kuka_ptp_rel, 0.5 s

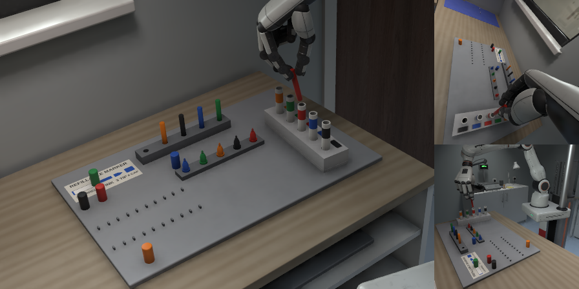R joints 1 21 84 -129 -78 126, 650 91 207, -7 -13 -99, 42 90 -14, 2, tips 21 53 177, 33 76 178, 9 78 178, -14 58 89, -30 56 81. Torso joints 510. Base. Camera -476 557 858, 80 -20 -56, -30 -95 -9

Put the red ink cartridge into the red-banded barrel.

PTP_REL {A1 0.20, A2 0.08, A3 1.41, A4 -0.17, A5 1.49, A6 -1.51}
GRIP(0.0)
